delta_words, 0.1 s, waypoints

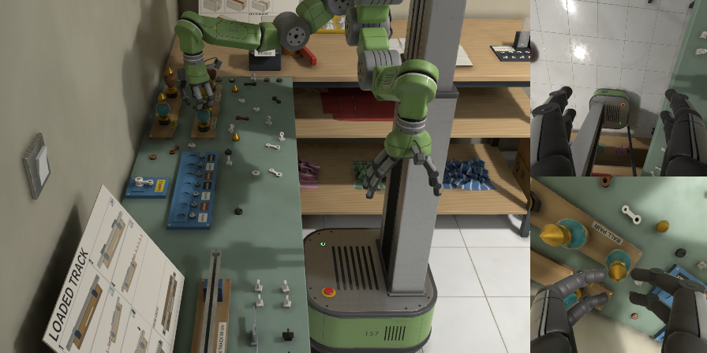R -213 918 1759, 1 100 -1, 56 -1 -83, 29, tips 18 -22 130, 18 23 131, -18 22 131, -18 -22 131. L 295 807 1162, 0 100 0, -100 0 -7, 126, tips 18 74 147, 18 -74 147, -18 -74 147, -18 74 147. Base. Camera 1016, 0 56 83, 100 1 0

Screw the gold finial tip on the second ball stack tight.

R right 9 up 1 near 8 ccw 44 open 1t500499500i500500500r500500500 L right 1 up 1 away 1 tipaway 0 B500501500
